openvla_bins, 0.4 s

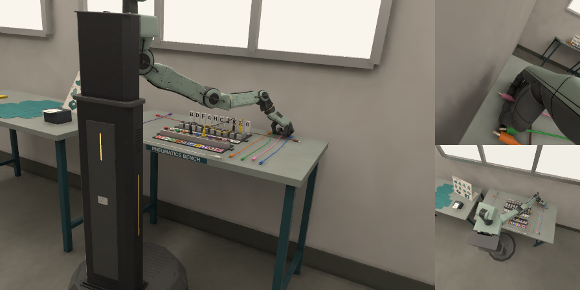R 371 -50 2000, 5 86 50, 88 20 -43, 10, tips 22 36 128, 24 77 131, 8 52 90, -13 48 80. Base. Camera 1400, 7 -95 -31

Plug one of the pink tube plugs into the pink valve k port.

128 128 128 128 128 128 6 128 132 128 128 123 128 128 128 128 128 128 128 128 128 128
